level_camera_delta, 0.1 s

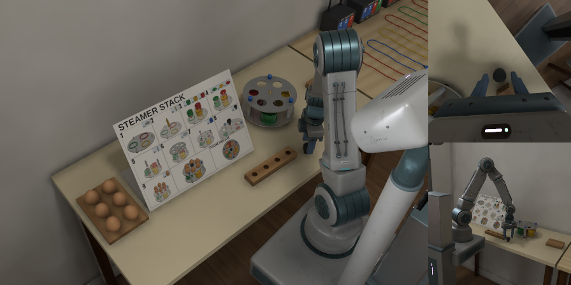R 320 1144 1008, 1 100 0, 8 0 -100, 50. Base. Camera 1187, 0 75 66, 100 0 0

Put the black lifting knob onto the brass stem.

R500512500500500500500 B500500500
